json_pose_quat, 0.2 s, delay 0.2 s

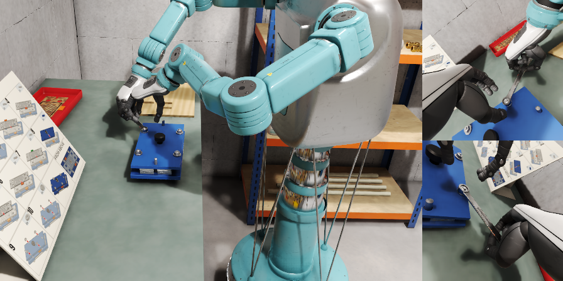R 577 -50 43, 0 -1 -100, 74 67 -1, 0, tips 17 40 106, 19 50 107, 7 45 63. L 523 66 108, 2 -17 -99, -99 10 -3, 41, tips 15 -19 125, 23 -75 126, 7 -75 125. Base. Camera 472 1142 635, -11 -87 -49, -99 10 5
{"right": {"position": [0.577, -0.050, 0.043], "rotation": [0.000, 0.406, 0.914, -0.004], "gripper": 0.000, "thumb": [0.017, 0.040, 0.106], "index": [0.019, 0.050, 0.107], "middle": [0.007, 0.045, 0.063]}, "left": {"position": [0.523, 0.066, 0.108], "rotation": [0.050, 0.667, -0.740, 0.068], "gripper": 0.041, "thumb": [0.015, -0.019, 0.125], "index": [0.023, -0.075, 0.126], "middle": [0.007, -0.075, 0.125]}, "base": [0.000, 0.000, 0.000]}

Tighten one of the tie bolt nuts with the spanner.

{"right": {"thumb": [0.019, 0.048, 0.102], "index": [0.020, 0.044, 0.103]}, "left": {"position": [0.510, 0.084, 0.110], "rotation": [0.035, 0.396, -0.915, 0.070], "thumb": [0.015, -0.018, 0.125]}}
